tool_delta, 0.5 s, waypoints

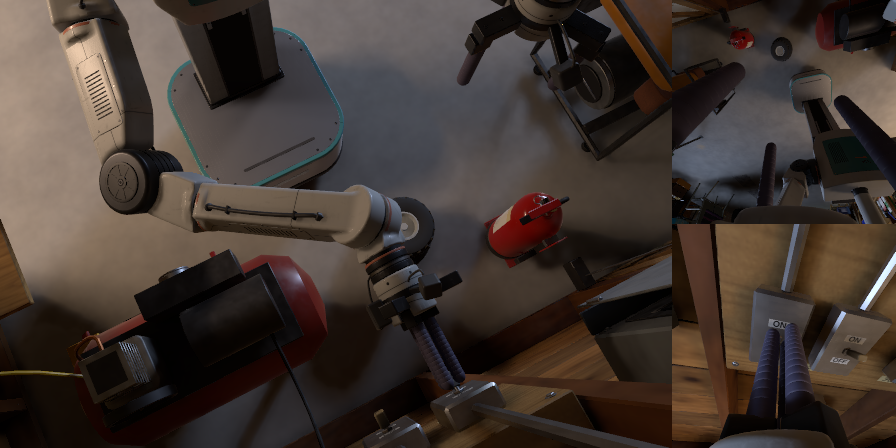R 164 845 -15, 45 0 -89, -45 -87 -22, 10. L 231 710 384, 0 100 0, -89 0 -45, 116. Camera 2122, 2 97 23, 100 -2 0

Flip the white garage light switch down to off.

R494497430504498500540 L498500499500500500500
